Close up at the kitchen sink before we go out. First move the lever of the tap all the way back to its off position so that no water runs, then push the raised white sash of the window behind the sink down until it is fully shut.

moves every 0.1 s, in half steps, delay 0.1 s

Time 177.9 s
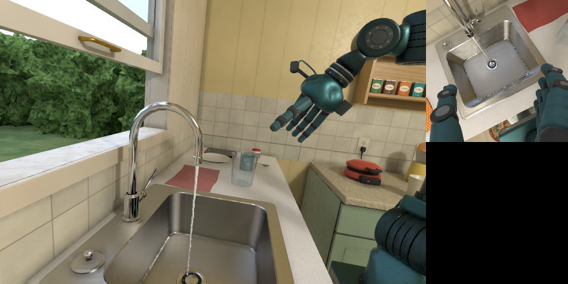C511 R549513390448582526559512580126t500424645i535574647m512574647r488574647l465574647

hold
R495504503503496501500
R488512507507488500500
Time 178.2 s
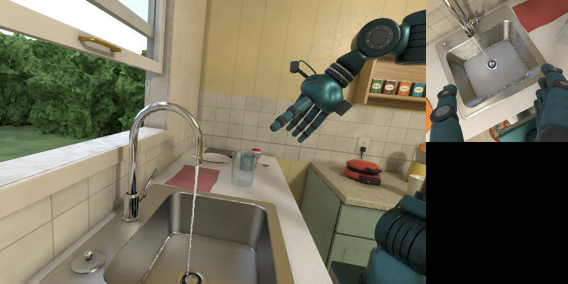C511 R549513390448582526558512580126t500424645i535574647m512574647r488574647l465574647

R477522512512478500500
R468532517516472500500
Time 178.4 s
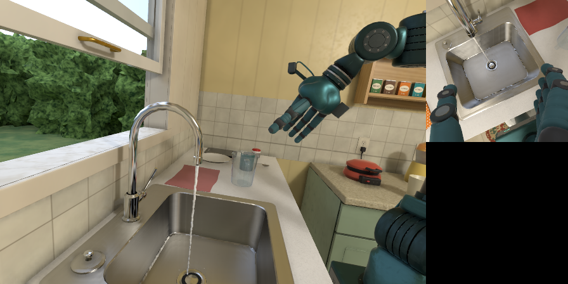C511 R547515391447581526554509583126t500424645i535574647m512574647r488574647l465574647

R463536520519466500500
R464536522521466499500
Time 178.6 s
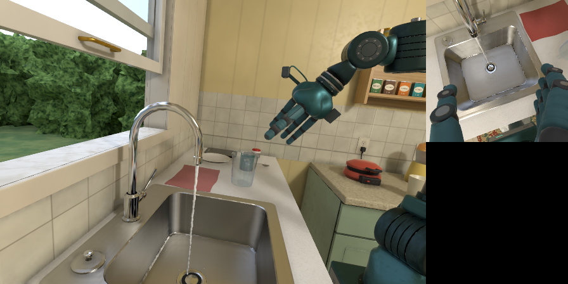C511 R543518393445579525545503589126t500424645i535574647m512574647r488574647l465574647

R464536522521464499500
R461538521521464499500
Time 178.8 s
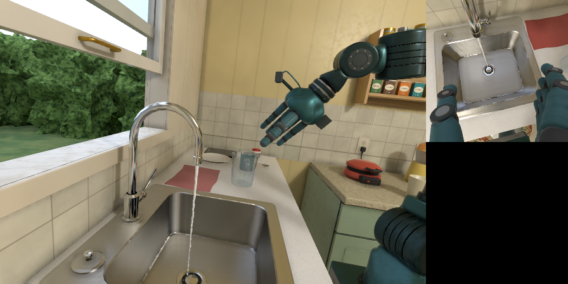C511 R540522395442578524534496594126t500424645i535574647m512574647r488574647l465574647

R462538523520464502500
R462538523520464502500
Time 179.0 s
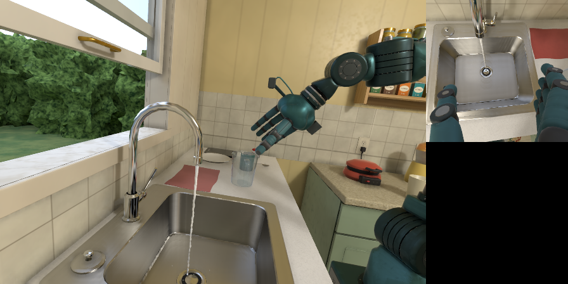C511 R536526397439577522521489597126t500424645i535574647m512574647r488574647l465574647

R464536522519466500500
R464536522521464499500
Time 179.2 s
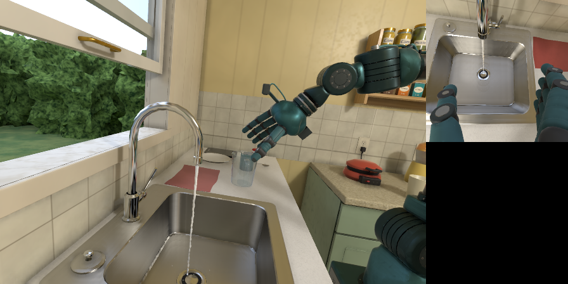C511 R532530400437575519509483598126t500424645i535574647m512574647r488574647l465574647

R464536522522464501500
R464536522520466502500
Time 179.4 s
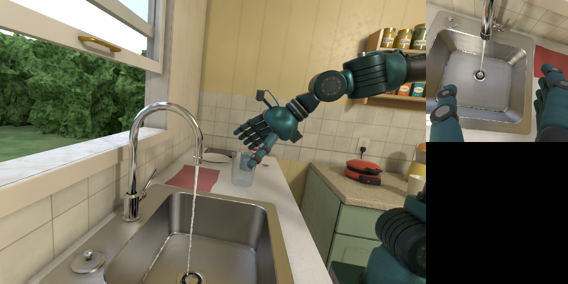C511 R529532401435574517500477597126t500424645i535574647m512574647r488574647l465574647

R461538521519466500500
R464536522519466500500
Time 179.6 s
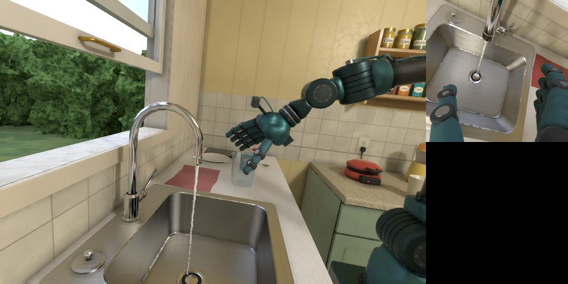C511 R524537404433573514486469594126t500424645i535574647m512574647r488574647l465574647

R462536523522464501500
R464536522520464502500
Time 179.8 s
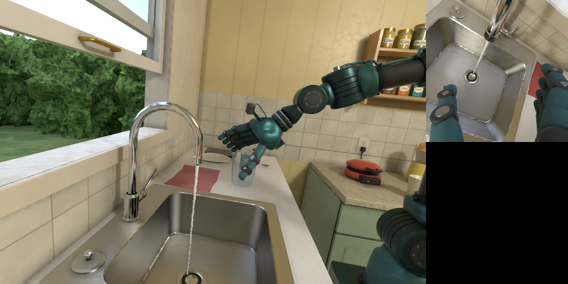C511 R520541406431572511474462589126t500424645i535574647m512574647r488574647l465574647

R464538522520464502500
R464536522520466502500
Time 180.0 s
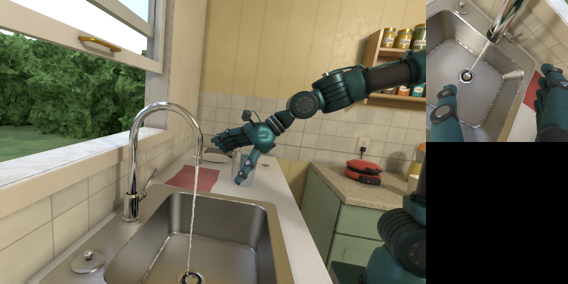C511 R517543408430571508466457584126t500424645i535574647m512574647r488574647l465574647

R461536521522466501500
R460536522522464501500
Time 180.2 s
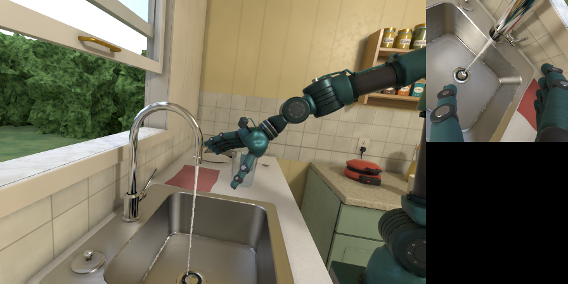C511 R513548410429570504454450573126t500424645i535574647m512574647r488574647l465574647

R462536523519466500500
R462536523520466502500
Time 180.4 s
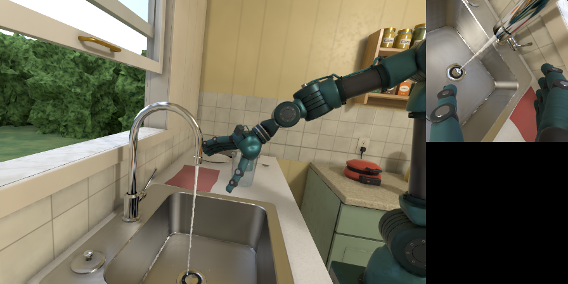C511 R509552413429570500445444563126t500424645i535574647m512574647r488574647l465574647

R461536521520466502500
R460536522520466502500
